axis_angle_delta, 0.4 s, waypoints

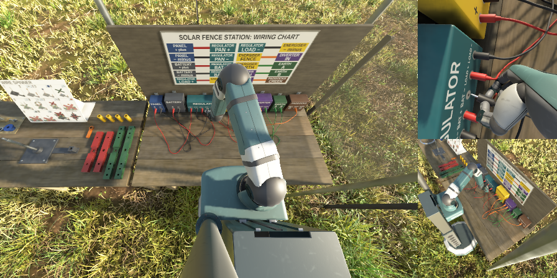R 617 191 72, 66 63 -42, 0 -55 -83, 2, tips 18 34 106, 19 56 108, 6 45 62. Base. Head 0 64. Camera 1 173 896, 44 0 -90, 0 -100 0

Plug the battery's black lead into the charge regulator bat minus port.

position: 0.2 0.5 -0.5; rotation: -0.35 0.93 0.13 3.7; gripper: 0.0; thumb: 0.3 2.4 -1.6; index: 0.5 -2.3 -1.7; middle: 0.0 0.0 0.0
base: 0.0 0.0 0.0
